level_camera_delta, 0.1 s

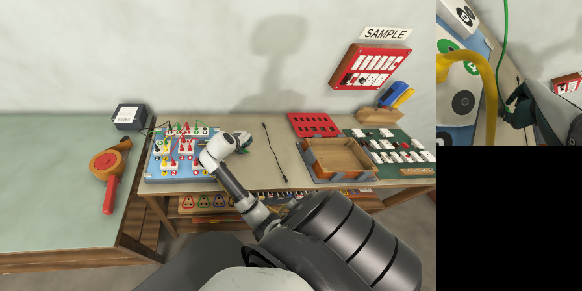R 136 560 453, 46 89 6, 28 -20 94, 6, tips 15 32 124, 16 62 125, 7 44 74, -10 40 66, -22 39 59. Base. Head -38 46. Camera 578, 4 77 64, 100 -5 0

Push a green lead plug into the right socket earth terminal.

R499500500500500500498t500502500i500498500m500499499r500500500l501500500 B500500500
